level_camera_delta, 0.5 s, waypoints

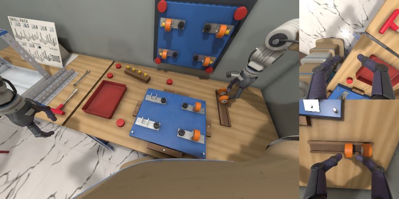R 440 465 370, 0 100 0, 25 0 97, 35, tips 0 -26 146, 0 26 147. L -391 412 167, 0 100 0, -30 0 96, 42, tips 0 30 146, 0 -29 147. Base. Camera 552, 0 81 58, 100 0 0

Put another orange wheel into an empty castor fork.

R498527498500498500501t500501500i500500500 L500500500500500500501i500499500 B500500500
